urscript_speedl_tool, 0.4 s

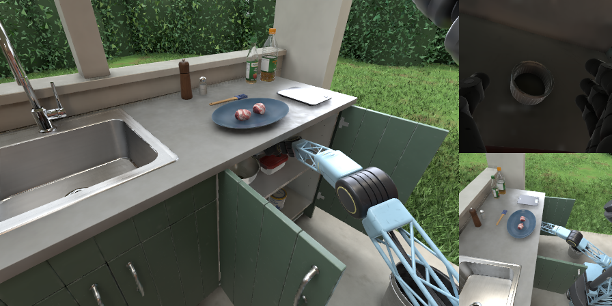R 167 670 1104, -52 44 73, 72 -22 65, 132, tips 0 -79 176, 30 77 178, 0 77 178, -30 77 178. Camera 764, 1 55 84, 100 -1 0

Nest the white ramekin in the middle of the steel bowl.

speedl(in_tool([-0.002, 0.003, 0.048, -0.07, -0.08, -0.05]), a=5)
rq_move(60)
set_thumb([0.000, 0.024, 0.000])
set_index([0.000, -0.020, 0.000])
set_middle([0.000, -0.020, 0.000])
set_ring([0.000, -0.020, 0.000])
